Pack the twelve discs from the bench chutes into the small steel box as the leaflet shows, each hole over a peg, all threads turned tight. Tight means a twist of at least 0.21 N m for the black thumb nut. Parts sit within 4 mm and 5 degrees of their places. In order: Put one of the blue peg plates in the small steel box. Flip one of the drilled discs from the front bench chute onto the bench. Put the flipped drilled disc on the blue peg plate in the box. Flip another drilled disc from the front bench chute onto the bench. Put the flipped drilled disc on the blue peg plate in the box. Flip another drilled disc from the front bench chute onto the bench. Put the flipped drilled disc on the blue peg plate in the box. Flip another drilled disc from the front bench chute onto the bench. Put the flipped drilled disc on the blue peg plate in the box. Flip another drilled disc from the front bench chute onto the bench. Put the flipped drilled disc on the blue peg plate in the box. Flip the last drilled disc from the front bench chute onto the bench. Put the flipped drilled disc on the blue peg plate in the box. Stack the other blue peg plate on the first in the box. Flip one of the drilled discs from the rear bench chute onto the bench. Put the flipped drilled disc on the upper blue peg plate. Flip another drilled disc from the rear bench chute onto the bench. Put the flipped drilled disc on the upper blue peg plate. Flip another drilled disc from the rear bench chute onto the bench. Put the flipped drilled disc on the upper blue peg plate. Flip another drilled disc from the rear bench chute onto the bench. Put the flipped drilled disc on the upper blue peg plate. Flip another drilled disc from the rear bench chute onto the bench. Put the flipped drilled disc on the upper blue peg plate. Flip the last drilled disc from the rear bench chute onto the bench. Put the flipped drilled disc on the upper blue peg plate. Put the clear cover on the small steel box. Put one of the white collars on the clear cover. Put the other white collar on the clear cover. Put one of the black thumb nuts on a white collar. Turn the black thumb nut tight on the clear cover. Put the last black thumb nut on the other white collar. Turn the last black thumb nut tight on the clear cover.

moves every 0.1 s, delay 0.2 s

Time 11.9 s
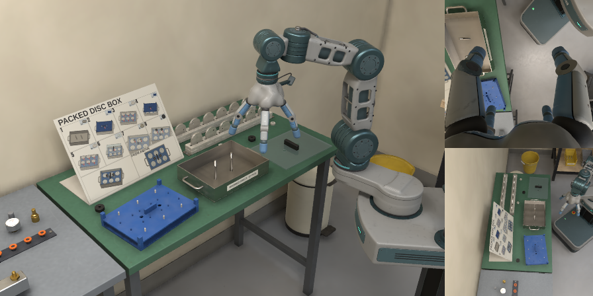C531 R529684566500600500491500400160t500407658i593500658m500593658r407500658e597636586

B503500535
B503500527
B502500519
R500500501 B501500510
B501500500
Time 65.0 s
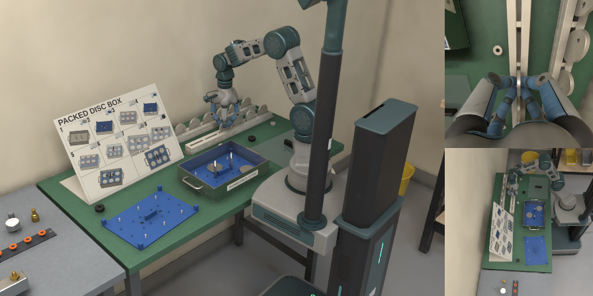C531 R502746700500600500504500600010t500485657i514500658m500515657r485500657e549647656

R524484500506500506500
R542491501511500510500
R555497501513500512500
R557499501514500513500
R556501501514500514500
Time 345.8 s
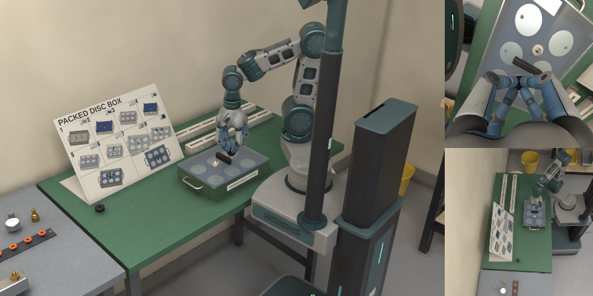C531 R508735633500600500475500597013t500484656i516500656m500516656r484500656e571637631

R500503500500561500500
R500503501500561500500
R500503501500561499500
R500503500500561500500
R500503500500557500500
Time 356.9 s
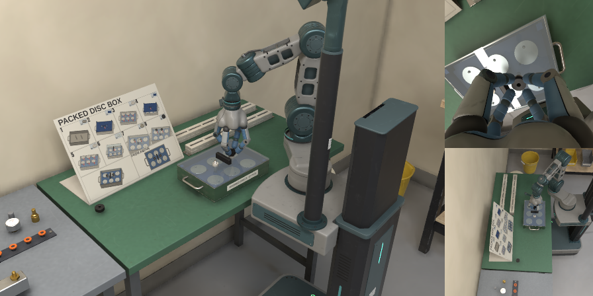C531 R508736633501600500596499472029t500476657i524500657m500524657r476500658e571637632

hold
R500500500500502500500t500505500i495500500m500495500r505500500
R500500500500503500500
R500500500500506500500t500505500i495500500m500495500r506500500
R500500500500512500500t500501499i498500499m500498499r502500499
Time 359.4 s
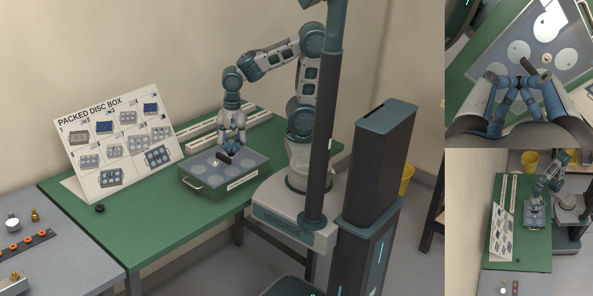C531 R508736633500600500445500583013t500484656i516500655m500516656r484500656e571637632

R500503500500561500500
R500503500499561500500
R500503500500560500500
R500503500500560499500
R500503500500561499500
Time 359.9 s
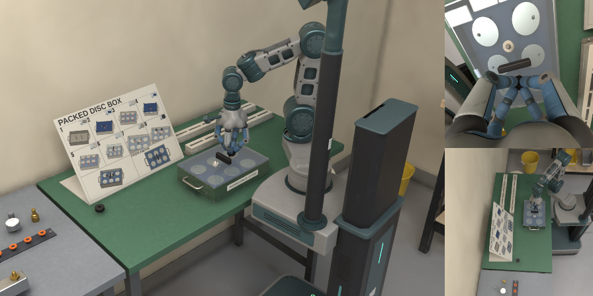C531 R508736633500600500541500591013t500484656i516500655m500516656r484500656e571637632

R500503500500557500500
R500503500500536500500
R500502500500514500500
hold
hold
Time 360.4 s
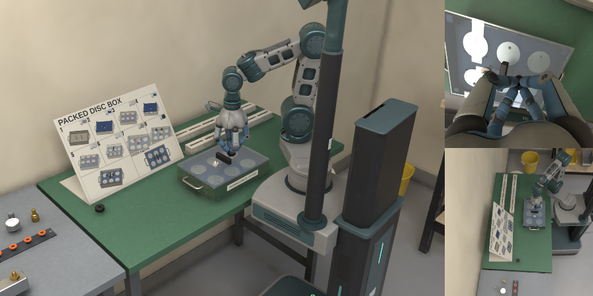C531 R508736633500600499599500517013t500484656i516500655m500516656r484500656e571637631

R500502500500495500500t500505497
R500502500500490500500t500502499i494500497m500494497r506500497
R500501500500481500500t500496501i502500500m500502500r498500500
R500501500500471500500t500493502i507500502m500507502r493500502
R500500500500458500500t500492502i508500502m500509502r491500502
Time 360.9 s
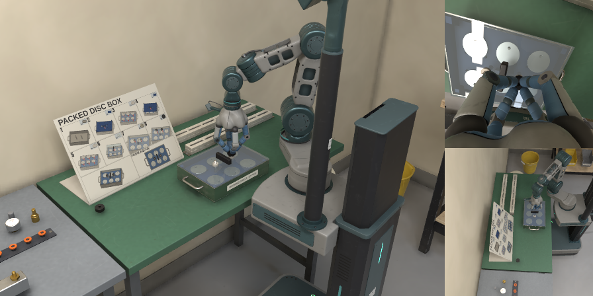C531 R508736633500600499598500522013t500484655i516500655m500516656r484500656e571637631

R500500500500447500500t500493501i508500502m500509502r491500502
R500500500500442500500t500497500i504500501m500505501r495500501
R500500500500441500500t500499500i501500500m500501500r499500500
R500500500499441500500t500501500m500499500r501500500
R500501500499442500500
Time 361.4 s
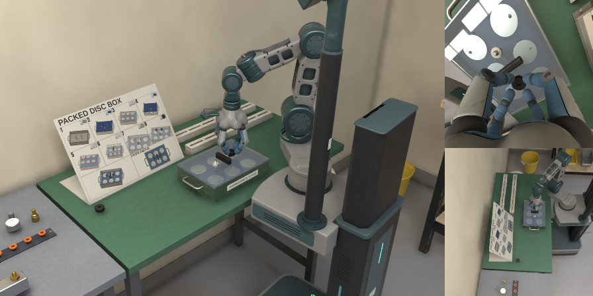C531 R508736633500600500553500585031t500475657i524500657m500525658r475500658e571637631

R500501501500442501500
R500500500500441501500
R500499500500441500500
R500500500500441500500
R500500500500442500500
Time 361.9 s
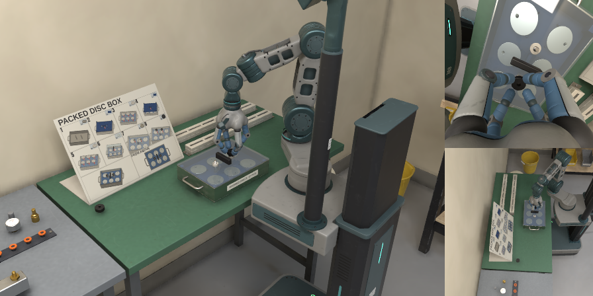C531 R508736633500600500442500581029t500476657i524500657m500524657r476500658e571637632

R500500500500442500500
R499500500500441500500
R500500500500441500500
R500500500500442500500
R500500500500442500500
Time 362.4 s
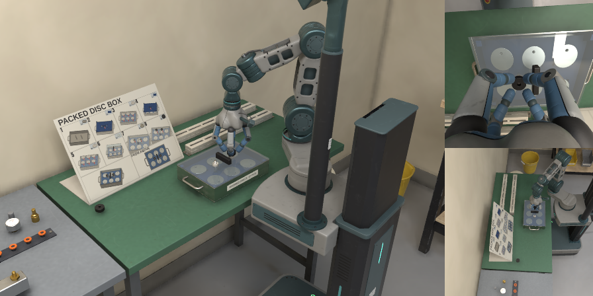C531 R507736633500600500401500487029t500476657i524500657m500524657r476500658e571637632

R500500500500441500500
R500500500500441500500
R500500500500442501500
R500500500500442501500
R501500500500441500500
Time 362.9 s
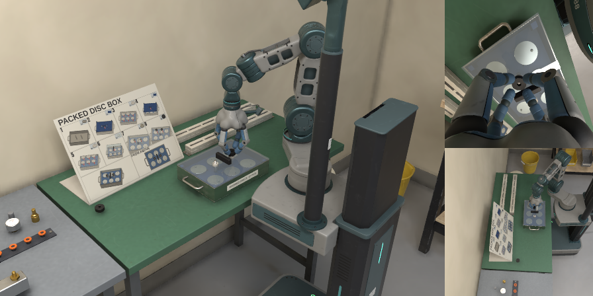C531 R507736633500600500463500407029t500476657i524500657m500524657r476500658e571637632

R500500500500441500500
R500501500500442500500
R500501500500442500500
R500501500500441501500
R500500500500445501500
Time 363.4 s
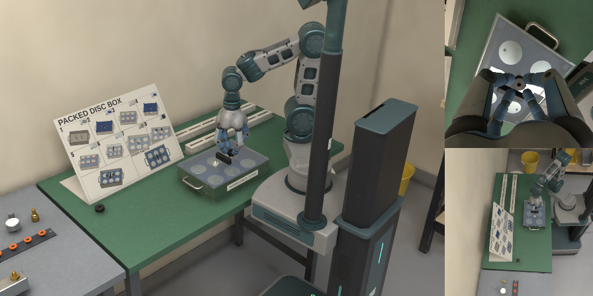C531 R508736633501600499564499423029t500476657i524500657m500524657r476500658e571637632

R500500500500465500500
R500500500500487500500
hold
hold
R500500500500502500500t500504500i496500500m500495500r505500500
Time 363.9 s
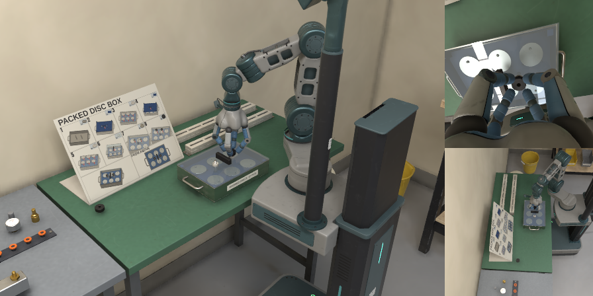C531 R507737633500600500597500477029t500476657i524500657m500524657r476500658e571637632

R500500500500504500500
R500500500500506500500t500504500i496500500m500495500r505500500
R500500500500512500500t500501500i499500500m500498499r502500499
R500500500500530500500t500505498i493500497m500491496r509500496
R500500500500549500500
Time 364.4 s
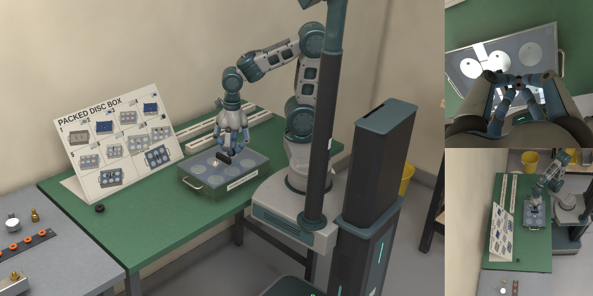C531 R508736633500600500595500470024t500479658i521500658m500521658r478500658e571637632

R500501500500558499500t500505498i492500497r508500497
R500502500500560499500m500494498r506500498
R500502500500560499500t500503498i495500497m500494497r506500497
R500503500500560500500t500504499i494500497m500493497r507500497
R500503500500560499500t500504498i492500496m500492496r509500496
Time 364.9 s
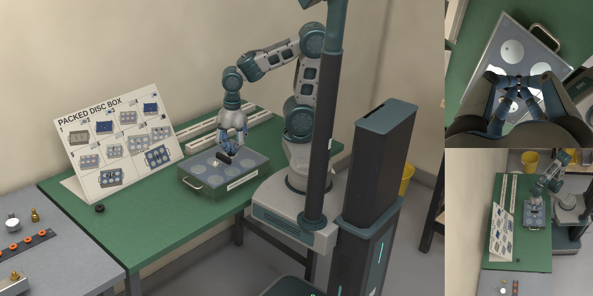C531 R508736633500600499534499406013t500483656i516500656m500516656r484500656e571637631

R500503500500560499500t500505498i491500496m500490495r510500495
R500503500500560499500i490500495r511500494e497498503
R500503500500561499500t500506497i489500494m500488494r512500494
R500503500500561500500t500507496i488500493m500487493r513500493
R500503500500560499500t500508496i486500493m500486492r514500492
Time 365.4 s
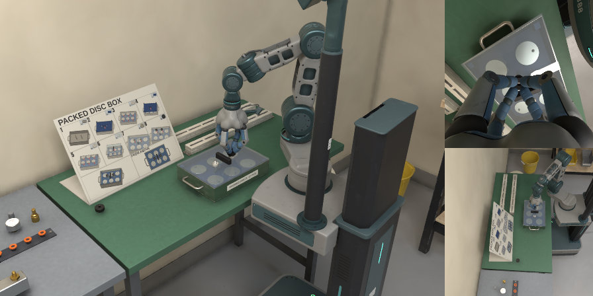C531 R507736633500600500440500420013t500484656i517500656m500516656r484500656e571637632

R500503500499560499500i485500492m500485492r515500492
R500503500499560499500t500509495i484500491m500484491r517500491
R500503500500560499500
R500503500500558500500
R500503500500549500500
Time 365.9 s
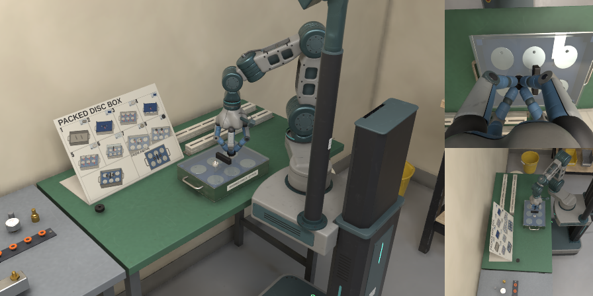C531 R508736633500600500404500528013t500484656i516500655m500516656r484500656e571637632

R500503500499538500500
R500503500499532499500
R500503500500531499500
R500503500500531500500
R500503500500531500500
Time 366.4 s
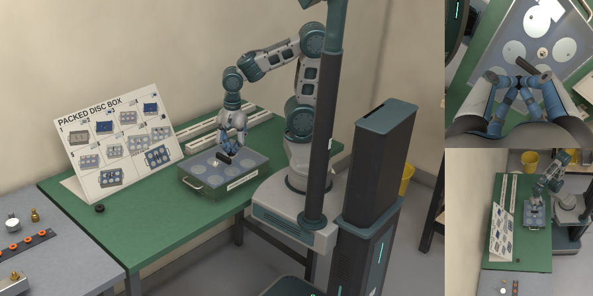C531 R508736633500600500447500585013t500484655i516500655m500516656r484500656e571637632

R500503500499531500500
R500503500499531500500
R500502500500531500500
R499502500500532500500
R499502500500532500500
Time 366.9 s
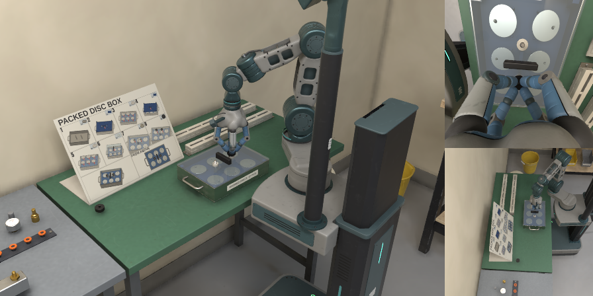C531 R508736633500600500506500600013t500484655i516500655m500516656r484500656e571637632

R500502500500531500500
R499502500500531500500
R500502500500532500500
R500502500500532500500
R499502500500530500500
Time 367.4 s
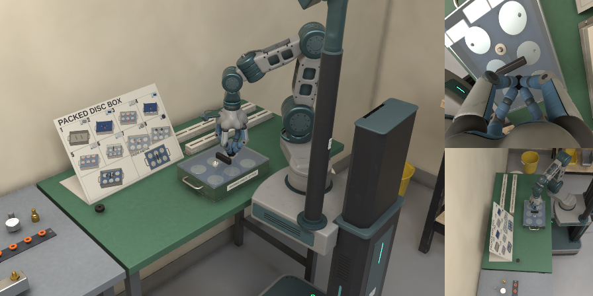C531 R508736633501600500554500584013t500484655i516500655m500516656r484500656e571637631

R499502500500519500500
hold
R499502500500502500500
hold
hold
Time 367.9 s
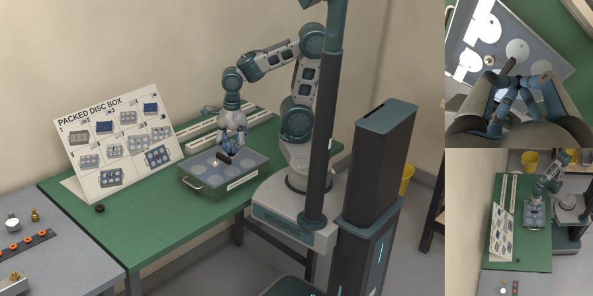C531 R508736633501600500582500557012t500484655i516500655m500515655r485500656e571637631

R499501500m500484491
R498499500500500501500t500504497i490500494m500490494r510500494
R493495497500497501500t500495500i503500499m500503499r497500499
R485491493500491501500t500489502i511500502m500512502r488500502
R469492484500480501500t500488503i514500503m500513502r486500502
R458498478500471500500t500492502i510500503m500510502
R451500474500467500500r495500501
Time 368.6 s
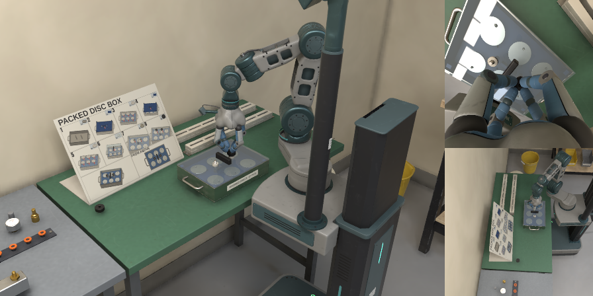C531 R504734631500600500577500564026t500477656i521500655m500521656r479500656e566637631

R449500473500465500500
R449500473500464501500e450506492
R449501474500465501500
R450501474500465501500
R449500473499464501500
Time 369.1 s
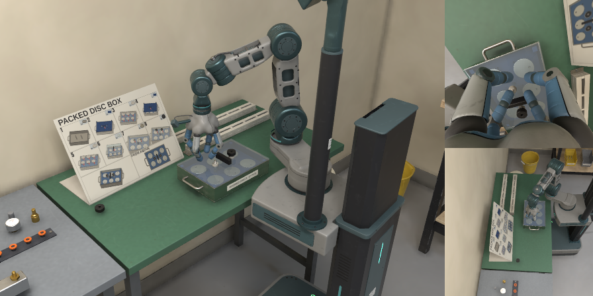C531 R477734617501600500525500597038t500472657i528500657m500528657r471500657e539639627

R449500472499464501500
R450500474500465501500
R449500473500465501500
R449500473500465501500
R449500474500465501500
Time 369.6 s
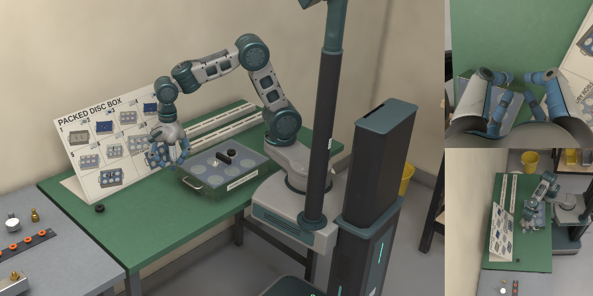C531 R451734603501600500461501592038t500472657i528500657m500528657r471500657e514646617

R449500474500465502500
R449501473500465501500
R450500473500464501500
R449500473500464501500
R450502474500466501500
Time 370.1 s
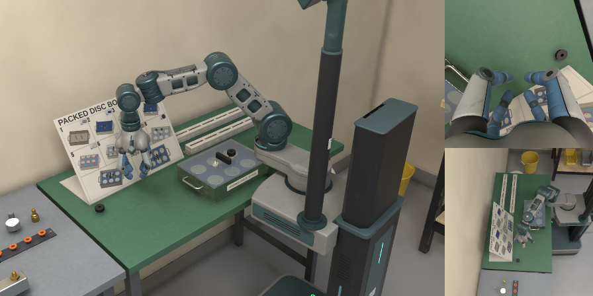C531 R424734589501600500413501550038t500472657i528500657m500528657r471500657e490659605

R456510476500470501500
R464518481500475501500e468541476
R477525488500484502500e480533485
R488530494500492502500
R496528499
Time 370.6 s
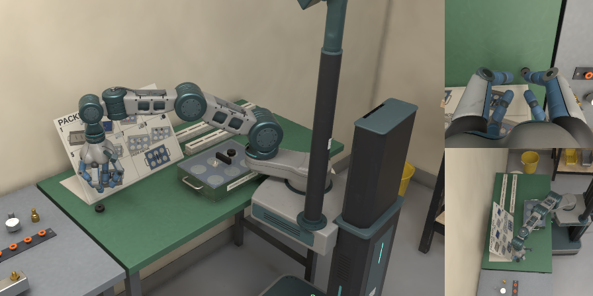C531 R403737578502600500400502500038t500472657i528500657m500528657r471500657e472675593

R498523500
R500513500
hold
hold
R500500501
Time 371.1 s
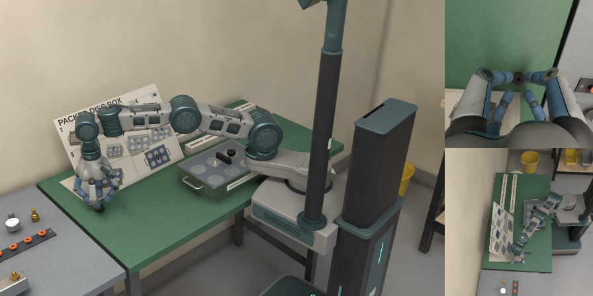C531 R399750576500600500400500493038t500472657i528500657m500528657r471500657e470682592

hold
hold
hold
R500507500
R501515500
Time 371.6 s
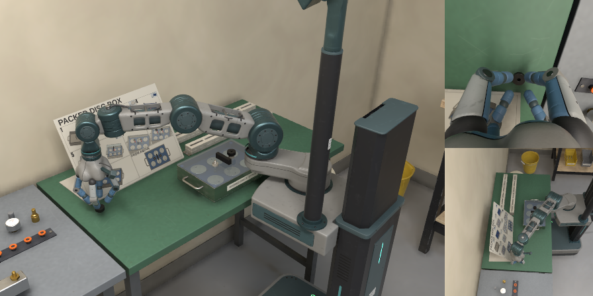C531 R399750576500600500400500493038t500472657i528500657m500528657r471500657e470682592

R501518500
R500514500499500500500
R500508500
R500503500
hold
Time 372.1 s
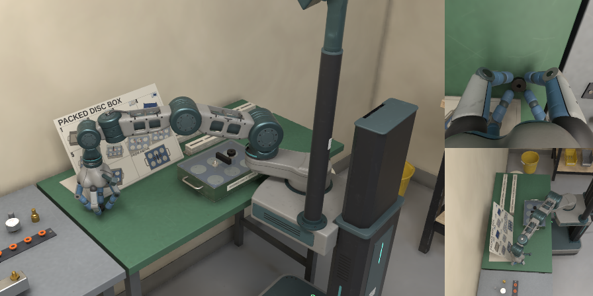C531 R399757576500600499400500493038t500472657i528500657m500528657r471500657e469684592

hold
Rt500504500i495500500m500496500r505500500
hold
Rt500504500i495500500m500496500r505500500
Rt500504500i495500500m500495500r505500500
Rt500504500i499500500r501500500
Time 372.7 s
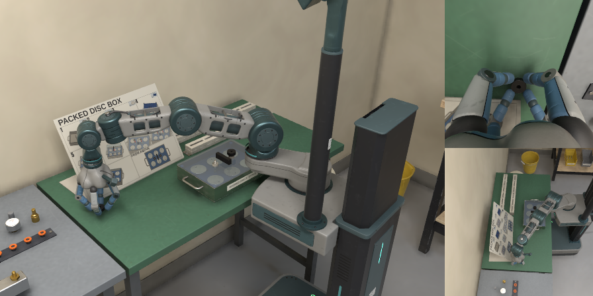C531 R399757576500600499400500493031t500475657i524500658m500525657r475500658e469684592

Rt500501500i498500499m500499500r502500499
Rt500504498i491500496m500493497r509500496
Rt500508496i485500493m500487494r515500493
Rt500511494i482500491m500483491r518500491
Rt500510495m500484492
Ri483500492r517500492
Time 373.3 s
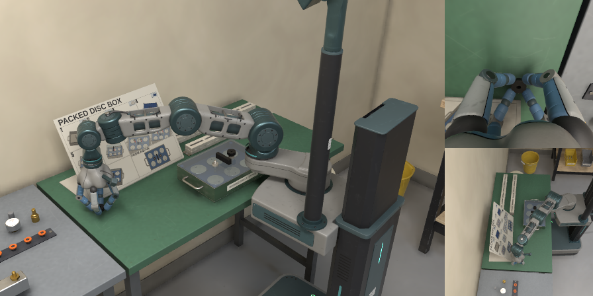C531 R399757576500600499400500493026t500477657i522500657m500522657r477500657e469684592

hold
R500494500
R500484500
R505472502500498500500
R513461506500494500500
R525462513500489499500e522472518
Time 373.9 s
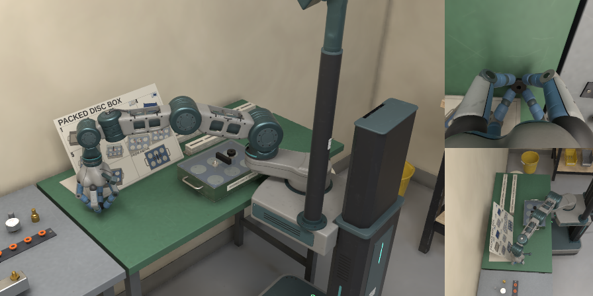C531 R399753576500600499400500493026t500477656i522500657m500522657r477500657e470681593

R539472519500483499500e534468527
R549484523500479500500e544468532
R552488525500477500500e548468531
R553491525500476499500
R552492524500476499500
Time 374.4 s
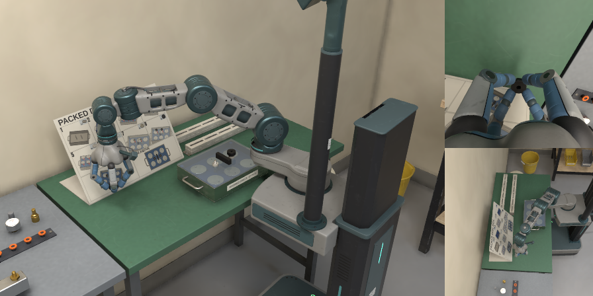C531 R414739583499600499405499470026t500477656i522500657m500522657r477500657e484668603

R552492524500477499500
R553491525500477499500
R552492524500477499500
R552492524500476499500
R552491525500476498500
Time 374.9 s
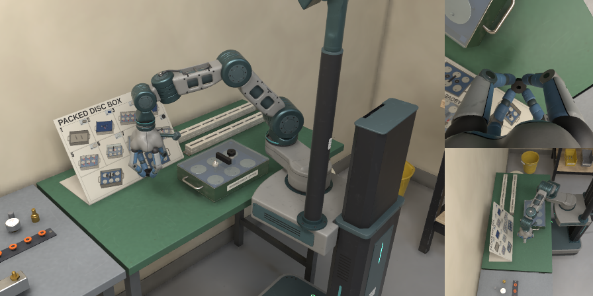C531 R442734596499600500425499434026t500477656i522500657m500522657r477500657e510653616

R552491525500477498500
R552492525500477499500
R553492524500477499500
R552492524500477499500
R549492523500478499500
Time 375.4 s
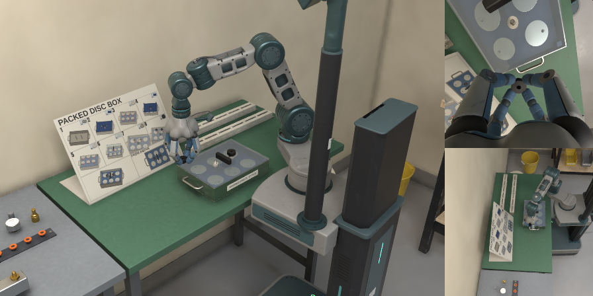C531 R469730609499600499459499409026t500477656i522500657m500522657r477500657e536643625

R540495519500481499500
R528499513500487499500
R516502507500493499500
R507501503500497499500
hold
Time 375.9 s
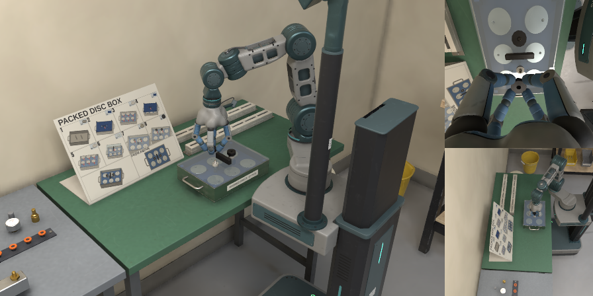C531 R492727620500600499494499400026t500478656i522500657m500522657r477500657e560638630

hold
hold
hold
hold
hold
R500502500
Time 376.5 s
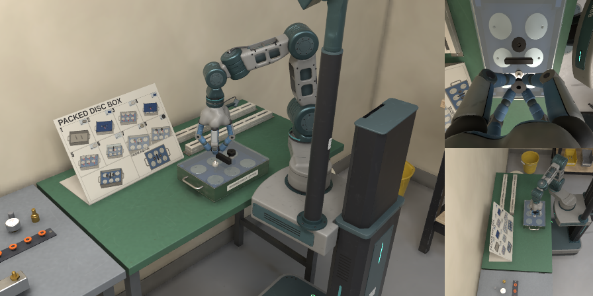C531 R493727620500600499496499400026t500478656i522500657m500522657r477500657e560638631

R500504500
R500505500
R500505499
R500506499
R500506500
R500506500
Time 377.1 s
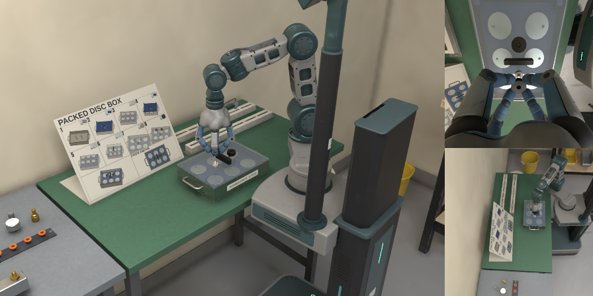C531 R493729620501600499496499400026t500478656i522500657m500522657r477500657e559638630

R500506500
R500506499
R500505499
R500505500
R500505500
